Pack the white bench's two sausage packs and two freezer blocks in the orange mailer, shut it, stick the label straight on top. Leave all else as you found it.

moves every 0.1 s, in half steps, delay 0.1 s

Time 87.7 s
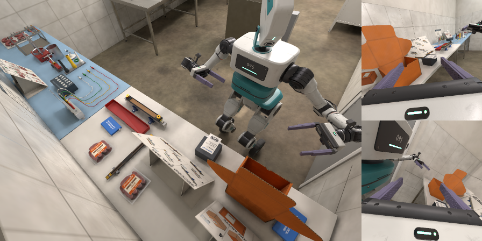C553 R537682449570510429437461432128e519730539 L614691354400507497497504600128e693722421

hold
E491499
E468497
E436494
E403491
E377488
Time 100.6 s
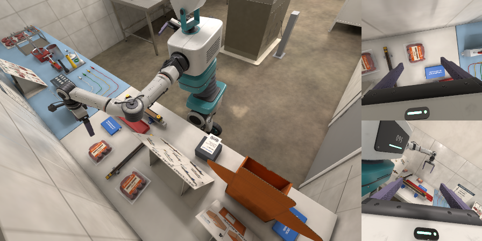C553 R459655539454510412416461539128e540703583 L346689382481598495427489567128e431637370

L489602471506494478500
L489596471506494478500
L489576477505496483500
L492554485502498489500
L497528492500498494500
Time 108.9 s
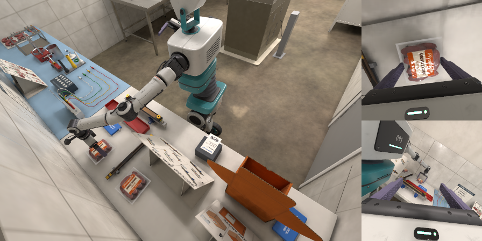C553 R459655539454510412416461539128e540703583 L343737377500600500425500566125e416656385

L499464499
L500464500
L500466500
L500470500
L500480500
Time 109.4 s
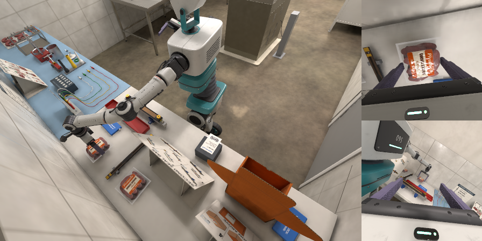C553 R459655539454510412416461539128e540703583 L343728376500600500425500566125e417653383

L501492501
hold
hold
L500488503499502501500
L500474508499504501500
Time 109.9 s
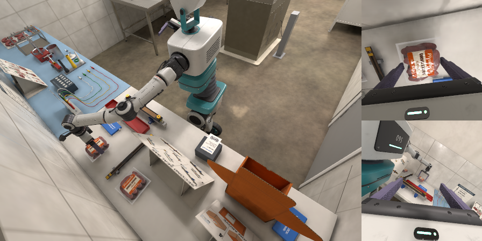C553 R459655539454510412416461539128e540703583 L343727377500600500425500566125e417652383

L502460513499508504500
L502448518499510507500
L505432521499514507500
L506418527498516509500
L504406531496518510500
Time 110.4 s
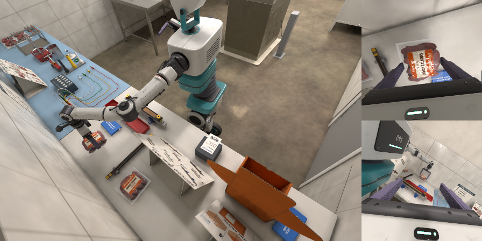C553 R459655539454510412416461539128e540703583 L343713381494600498432497573125e422647378

L506402532498518511500
L506400532499520510500
L506400535499520510500
L505402537498520511500
L508404539496520513500
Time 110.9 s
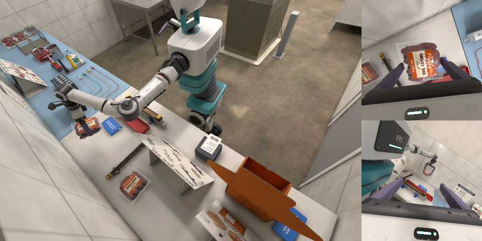C553 R459655539454510412416462539128e540703583 L345684391482598497449493586125e426640374

L514408547496522513500
L520416556496524513500
L528430568496526513500
L534444579495526514500
L541464586497526516500
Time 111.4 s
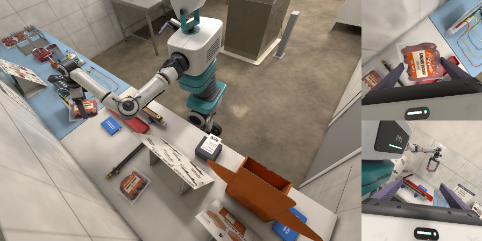C553 R459655539454510412416461539128e540703583 L350665405470595498468492594125e426639374

L546480590498526514500
L547490591498526511500
L547496591498524511500
L547498591496524513500
L547498588498524511500
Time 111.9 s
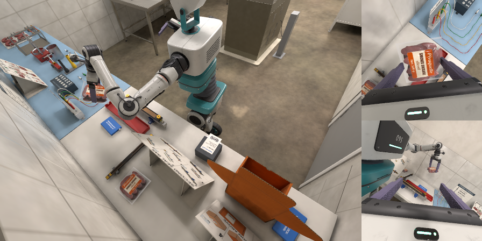C553 R459655539454510412416462539128e540703583 L362660429458590503492493599125e426639373

L540498579499520510500
L535500566498518509500e474506520
L527498551499514507500
L520498537500510506500
L511500521
